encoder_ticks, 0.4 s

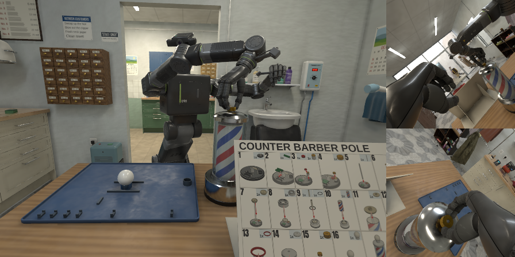R joints 115 -8 -121 35 -80 112 -61, 584 -88 337, -1 0 -100, 2 -100 0, 27, tips 15 25 125, 24 67 125, 6 67 125, -10 43 56, -22 42 51. L joints 47 84 -23 113 134 -39 -41, 442 269 426, 48 -51 -71, -39 60 -70, 16, tips 15 -31 124, 21 -62 125, 4 -62 126, -12 -62 122, -28 -65 109. Torso joints 314. Base. Camera 1104 -502 397, -87 45 -22, 45 89 2
3355,1952,669,2446,1132,3322,1358,27,15,25,125,24,67,125,6,67,125,-10,43,56,-22,42,51,2583,2998,1790,3332,3567,1602,1584,16,15,-31,124,21,-62,125,4,-62,126,-12,-62,122,-28,-65,109,314,0,0,2048

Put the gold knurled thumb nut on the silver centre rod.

3405,2145,783,2821,973,3126,1166,34,14,22,125,24,71,125,6,71,125,-10,42,56,-21,41,52,2581,2998,1790,3331,3568,1602,1582,16,15,-31,124,21,-63,126,4,-63,126,-12,-62,122,-28,-65,109,315,0,0,2048
